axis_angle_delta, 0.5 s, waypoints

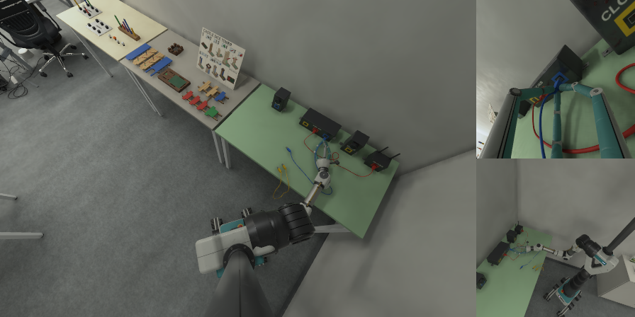R 440 -738 42, 88 -47 -5, -13 -13 -98, 9, tips 0 -9 199, 14 8 199, -4 7 199. Base. Camera 43 -26 1099, 38 -11 -92, -28 -96 0

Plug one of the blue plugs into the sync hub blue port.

position: 1.0 -0.3 -0.3; rotation: -0.15 -0.48 -0.87 0.2; gripper: 0.0; thumb: 0.0 0.4 -0.1; index: 0.0 0.0 0.0; middle: 0.3 -0.6 -0.2
base: 0.0 0.0 0.0
